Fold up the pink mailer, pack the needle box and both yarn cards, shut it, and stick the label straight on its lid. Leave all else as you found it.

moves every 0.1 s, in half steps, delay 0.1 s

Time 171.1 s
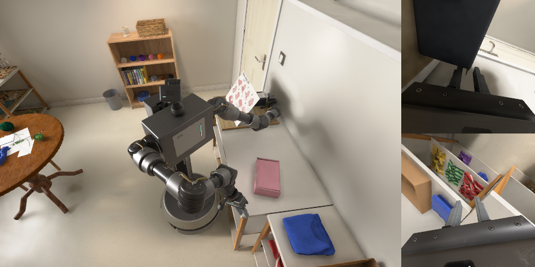C547 R543765342544582463437557552030e483674327 L637766607502504600491401504018e590744494

hold
hold
L500502500500500498500
L502500500501500494500
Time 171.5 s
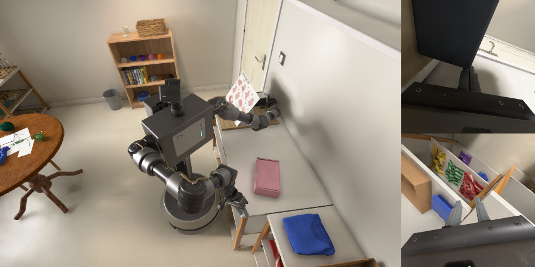C547 R543765342544582463437557552030e483674327 L637766607502504600491401504000e590744494

L506496501501500488500
L508486501502500480500
L508476501503500474500
L498468500503498472500
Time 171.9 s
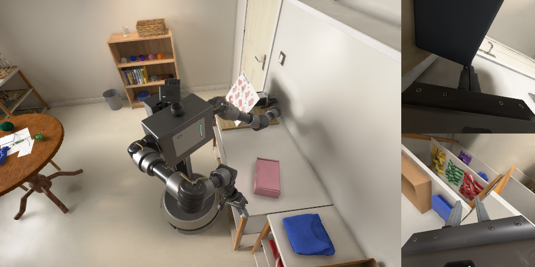C547 R543765342544582463437557552030e483674327 L638764607503502600481402503000e590743494

L492460497503500474500
L486452497504500476500
L487448493504500480500e511490467
L487446487502500484500
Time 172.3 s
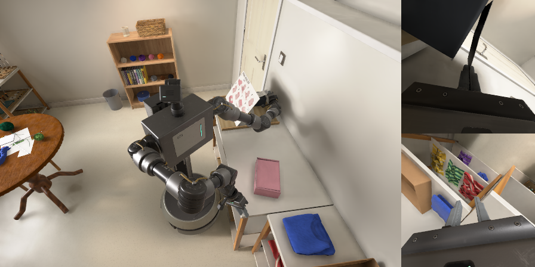C547 R543765342544582463437557552030e483674327 L636755607502500600463407501000e592742490

L488446483501500490500
L492454483501500494500
L495472485
L497486492
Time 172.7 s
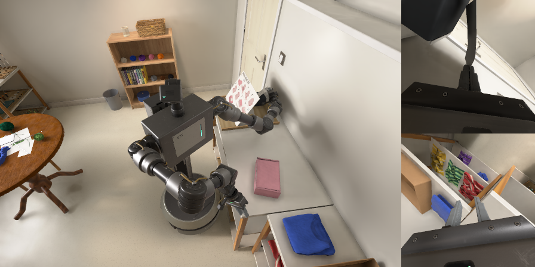C547 R543765342544582463437557552030e483674327 L634745603503500600457410501000e594739482

hold
hold
hold
hold
